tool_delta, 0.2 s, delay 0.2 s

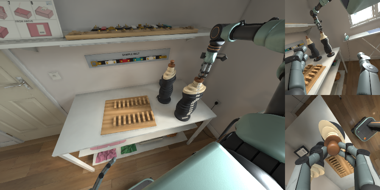R 387 329 551, 0 100 0, -35 0 -94, 25, tips 0 -20 145, 12 22 147, -12 21 146. L -80 475 39, 82 -5 56, 53 40 -75, 126, tips 0 75 145, 12 -74 147, -12 -74 147. Base. Head -26 43. Camera 783, 0 68 73, 100 0 0

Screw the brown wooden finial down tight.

R501500500500500600484t500528486i500474490m500477491 L500500500 B500500500
